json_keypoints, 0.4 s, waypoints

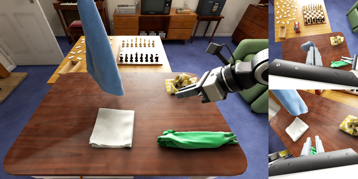R 394 -156 979, 34 57 -74, 77 -62 -13, 15. L 495 123 1254, 55 -16 -82, -35 -93 -5, 2. Base. Head 0 46. Camera 121 0 1276, 70 0 -72, 0 -100 0
{"right": {"points": [353.0, -224.6, 1068.0, 380.3, -144.6, 981.0, 407.5, -166.7, 976.4]}, "left": {"points": [429.7, 142.0, 1352.2, 491.4, 112.8, 1252.9, 499.2, 133.5, 1254.1]}, "base": [0.0, 0.0, 0.000], "head": [0.000, 0.799]}

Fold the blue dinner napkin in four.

{"right": {"points": [353.0, -224.6, 1068.0, 380.2, -144.6, 981.0, 407.4, -166.7, 976.5]}, "left": {"points": [419.7, 119.2, 1365.0, 483.7, 86.2, 1268.2, 490.2, 109.3, 1267.7]}, "base": [-0.1, 0.0, 0.000]}
